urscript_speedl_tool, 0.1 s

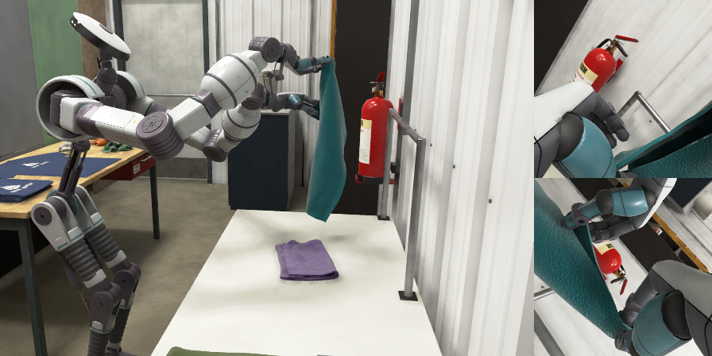R 211 44 1725, 99 -9 8, -4 37 93, 0, tips 19 51 152, 30 63 155, 6 63 153. L 192 222 1777, 83 35 -44, -47 0 -88, 46, tips 21 -25 153, 30 -91 155, 6 -91 154. Base. Camera 1502, 0 26 97, 100 0 0

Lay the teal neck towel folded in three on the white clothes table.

speedl(in_tool([0.000, 0.000, 0.000, 0.00, 0.00, 0.00]), a=5) # right
rq_move(255) # right
set_thumb([0.000, 0.000, 0.000]) # right
set_index([0.000, 0.000, 0.000]) # right
set_middle([0.000, 0.000, 0.000]) # right
speedl(in_tool([0.004, 0.011, 0.017, 0.17, 0.01, -0.08]), a=5) # left
rq_move(157) # left
set_thumb([0.000, 0.000, 0.000]) # left
set_index([0.000, 0.000, 0.000]) # left
set_middle([0.000, 0.000, 0.000]) # left
set_base([0.000, 0.000, 0.00])
